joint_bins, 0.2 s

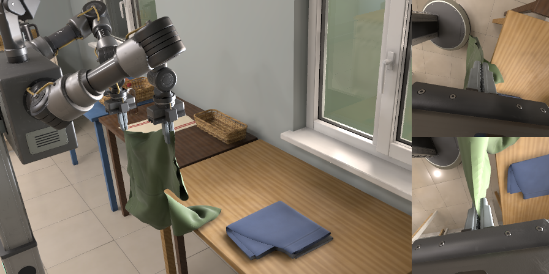R joints 132 45 -127 136 -66 16 -95, 389 -305 1220, 0 0 -100, 100 0 0, 3. L joints 112 9 -117 126 -59 4 114, 389 91 1132, 0 0 -100, 100 0 0, 3. Torso joints 924. Base. Camera -189 -1485 1836, 47 77 -43, 83 -55 -8

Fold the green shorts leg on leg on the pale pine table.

132 127 125 128 130 130 127 11 130 128 129 129 128 129 129 0 115 128 128 128
